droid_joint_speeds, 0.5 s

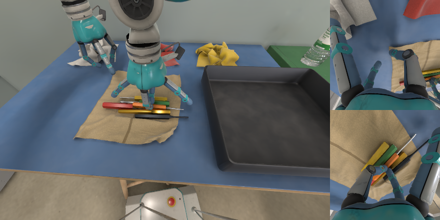R joints 78 18 -93 90 78 -70 -74, 377 -8 29, -1 0 -100, -96 29 1, 0, tips 0 -2 121, 98 0 106, 0 10 125, -98 0 106. L joints 72 25 -77 53 -94 72 -24, 565 130 46, -1 -9 -100, 42 -90 8, 28, tips 0 21 123, 96 0 109, 0 -21 123, -96 0 109. Torso joints 490. Base. Head -9 52. Camera 151 -11 277, 61 -9 -79, -15 -99 0

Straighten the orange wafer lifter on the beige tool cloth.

[0.00, 0.00, 0.00, 0.00, 0.00, 0.00, 0.00, 0.93, 0.000, -0.014, 0.000, 0.000, 0.000, 0.000, 0.000, 0.012, 0.002, 0.000, 0.000, 0.000, 0.00, 0.00, 0.00, 0.00, 0.00, 0.00, 0.00, 0.78, 0.000, 0.000, 0.000, 0.000, 0.000, 0.000, 0.000, 0.000, 0.000, 0.000, 0.000, 0.000, 0.000, 0.000, 0.000, 0.000, 0.00, 0.00]
